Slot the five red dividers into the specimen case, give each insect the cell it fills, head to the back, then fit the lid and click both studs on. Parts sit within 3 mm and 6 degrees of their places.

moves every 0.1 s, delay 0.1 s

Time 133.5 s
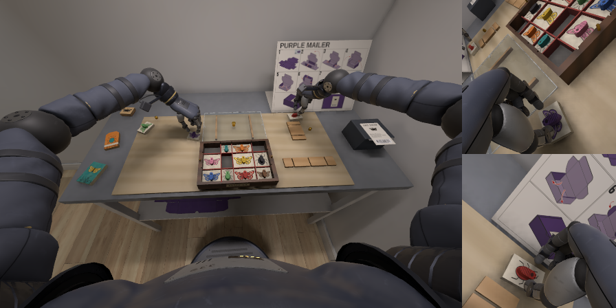C554 R576616399500600500482500598014t515526624i515567625m506543574r490541566l478539560e611545304 L459616365500600500402500518014t515474624i515432625m506456574r490460566l478461559e401558304

L499516500t500496500i500505500
L499512500i500505500
Lt499496500i500505500
L500500500i501505500
Lt500497500i501505500
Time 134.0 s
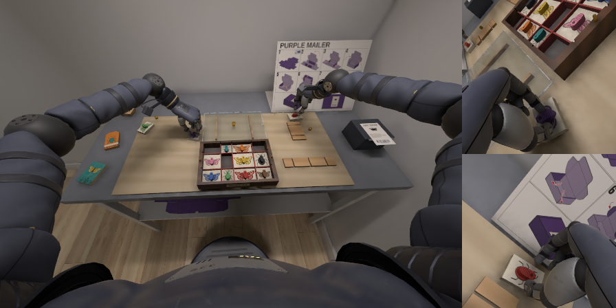C554 R576616399500600500482500598014t515526624i515567625m506543574r490541566l478539560e611545304 L458621365500600500402500518006t515469624i515439626m506456574r490460566l478461559e402560303

Lt500496500i500505500
Lt500496500i500505500
Lt500498500i500503499
Lt501494498i501507497m500500499r500500499l501500499
L499497500t501490496i502511495m500500497r500500497l501500497
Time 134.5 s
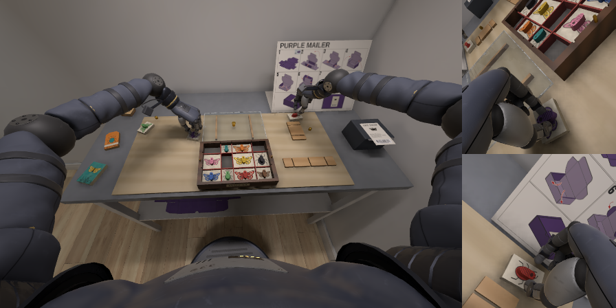C554 R576616399500600500482500598014t515526624i515567625m506543574r490541566l478539560e611545304 L458621365500600500402500518002t515467625i516443626m506456574r490460566l478461559e402560304

L500492500t501489496
L500484500t501488496i502511496m500500497r500500497l501500497
L502478499m500500497r500500497
L515476496500499500500m500500497l500500498
R500500500 L530478492500497500500m500500497r500500497l500500498e503486503
